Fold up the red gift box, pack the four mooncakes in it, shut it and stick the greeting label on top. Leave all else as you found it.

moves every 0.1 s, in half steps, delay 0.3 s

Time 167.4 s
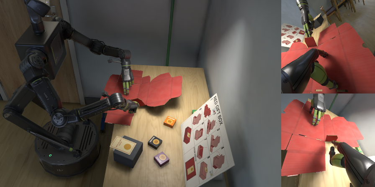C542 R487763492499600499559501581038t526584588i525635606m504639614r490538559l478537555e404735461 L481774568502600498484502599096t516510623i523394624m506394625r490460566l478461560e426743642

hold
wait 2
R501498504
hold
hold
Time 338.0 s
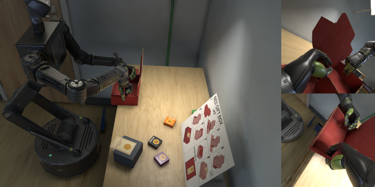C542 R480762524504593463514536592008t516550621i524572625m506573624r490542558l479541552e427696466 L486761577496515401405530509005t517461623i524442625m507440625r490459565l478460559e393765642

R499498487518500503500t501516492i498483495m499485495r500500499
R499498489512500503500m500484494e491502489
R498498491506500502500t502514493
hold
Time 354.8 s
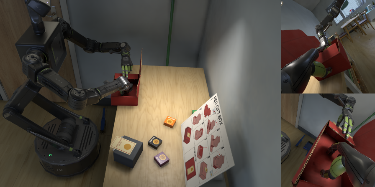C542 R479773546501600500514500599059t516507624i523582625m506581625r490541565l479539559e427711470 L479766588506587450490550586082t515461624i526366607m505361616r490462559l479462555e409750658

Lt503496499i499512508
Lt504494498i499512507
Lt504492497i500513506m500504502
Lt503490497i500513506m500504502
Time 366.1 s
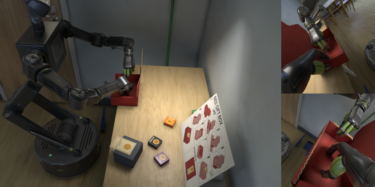C542 R480773545501600500514500599060t516506624i523582625m506580625r490541565l479539559e427711470 L482764589499600497495503600004t514448622i523430624m505428624r490457556l478458551e426737655

L499520496518500501500
L499524498518498501500t505476487
L499526498518498503500
L501528498518500503500t505473485i499506499m500511498
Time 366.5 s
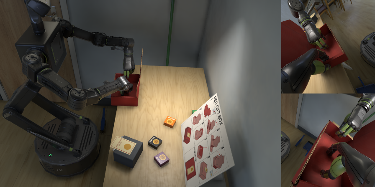C542 R480773545501600500514500599060t516506624i523582625m506581625r490541565l479539559e427711470 L482764589500599511495489599004t514449623i523431624m505429623r490457556l478458551e429734653

L500532500516500502500
L500530500516498502500
L498534499518498503500
L499536502515500504500
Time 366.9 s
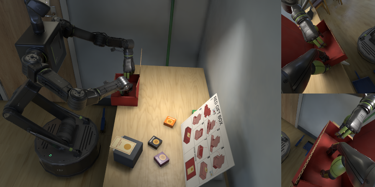C542 R479773545501600500514500599060t516507624i523582625m506581625r490541565l479539559e427711470 L482765588500598521495479598004t514451623i523432624m506431622r490457556l478458551e432732650

L499536502511500505500
L499534504509498505500
hold
hold
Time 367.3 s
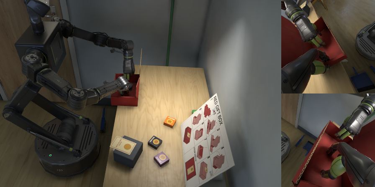C542 R479773545502600500514500599060t515507624i523583625m506582625r490541565l479539559e427711470 L482765588500596528495472596005t514452624i523432624m506431623r490457555l478458550e433731647

L499534504t504476488i500501500m500508499
L499536504t503480490i500499500m500506499
Lt503482492i500498501m500505500
L498536506t503484493i500497501m500503500
L498536506t503485494
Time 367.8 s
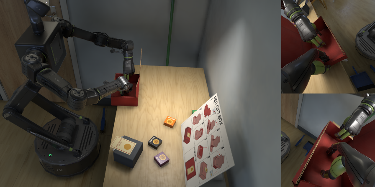C542 R479773545501600500514500599060t515507624i523583625m506581625r490541565l479539559e427711470 L482765588501596528495472596005t514452624i523432624m506431623r490457555l478458550e434731647

L498536506t502486494i500498500m500502500
Lt502486495i500498500
L498534508t502486495m500501500
hold
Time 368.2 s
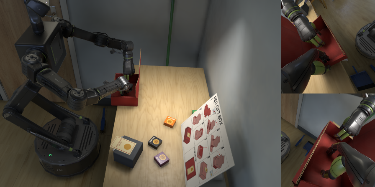C542 R479773545501600500514500599060t515507623i523583625m506582625r490541565l479539559e427711470 L482766588501596529495471596008t514454624i523429625m506432623r490457554l478458550e433731647

Lt502486495i500499500
hold
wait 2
L500526508500498508500t503479491i500503499m500503499l500500501
L500522506494498507500t504474488i500506499m500506498
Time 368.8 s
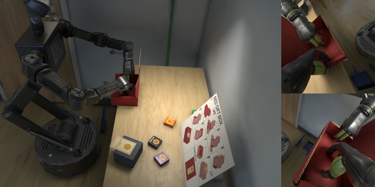C542 R479773545501600500514499599060t515507623i523583625m506582625r490541565l479539559e427711470 L482767588502595530495470595010t514455625i523427625m506432623r490457554l478458550e433731647

L503514503490498506500
R496520499 L506508502490498506500
R497508497 L506504500488498505500
R497492497501500502500 L509500498488498505500
R497456495 L507498498t504473488m500503499
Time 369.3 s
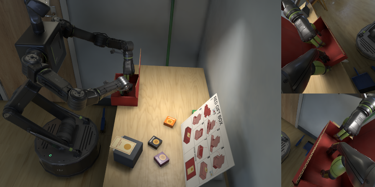C542 R479773545501600500514500599060t515507624i523583625m506582625r490541565l479539559e427711470 L482767587502597525496475597007t514455625i523432624m506434623r490457555l478458551e433732648

R498416491502504501500t500501501m500501500r500500501l500500501e496454478 L500498500497496503500t502476489i499505499m500508498
R499394483500510500500e493442473 L496498501498498501500t500478491i499508499
R499394473498514499500i500501500e489442472 L497498503t499482492i500507499m500508498
R497406458500520500500 L503498505t499486494i500505499m500506498l501500499
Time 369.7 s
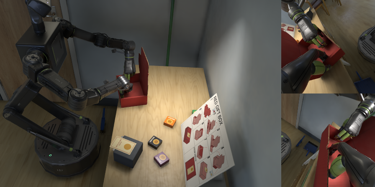C542 R480767544500600501514499599057t515511624i523583625m506583626r490541565l479539559e427706467 L484767587500598519497481598005t517451623i523429624m506432623r490457556l478458551e432733649

R491424442502526501500 L508498508500496500500
R478450421505528497500 L519500514500494500500t498486494
R466474407507528496500 L527500522502494501500t499484493
R457488401509530496500 L530500525502492501500t499481492i500506499m499507498
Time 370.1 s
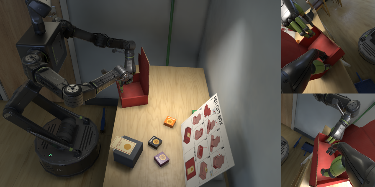C542 R479746537501600501527499596058t515511625i523583625m506584625r490541566l479539560e421695458 L484766587499598517496483598005t516451624i523429624m507433624r490457556l478458551e432733649

R455494400509530496500e392496432 L532500528500492500500t498484493i500504499m499506498
R457496407509528496500e395492446 L534500528500492500500t499482492i500506499m500507498
R464496421507524496500 L532500528500492500500t499479491i499507499m500508498
R475498449504514499500 L525500522500494500500t499478490i499508498m500509497
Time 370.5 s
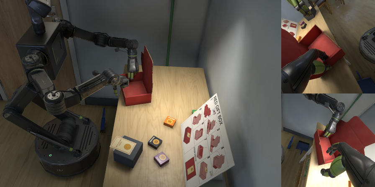C542 R471741517505600507548492587058t515511625i523584625m506584625r490541566l479539560e399694442 L490766592498598518491482598005t516451624i523430624m506433623r490457556l478459550e433731649

R489498474502508499500 L518500517500496500500
R496498491 L510500509
L501500502500498500500
L498500501t498482492i500506499m500508498
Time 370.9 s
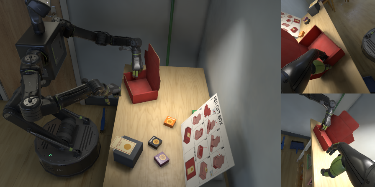C542 R465740503508599511560486579058t515511625i523584625m506584625r490541566l479539560e386694437 L496766596497598518487482597005t516451624i523430624m506433624r490457556l478459550e435729648

Lt497484493i500505499m500506498
Lt497482492i500506499m500507498
Lt497484493i500505499
L498500501500504500500t498481492i500506499m500508498
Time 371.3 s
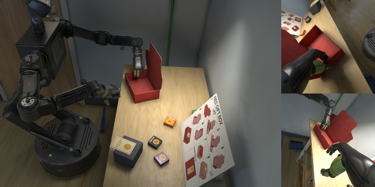C542 R465740501509599511561486578058t515511625i523584625m506584625r490541566l479539560e384694436 L498766597497598518485482597005t515451624i523430624m506433624r490457556l478459550e435728648

L497500503500508500500t498479490i500508498m500509497
L497500503500512500500
L498500506500516500500
L498500506500520500500
L498500506500520500500
L498500506500518500500
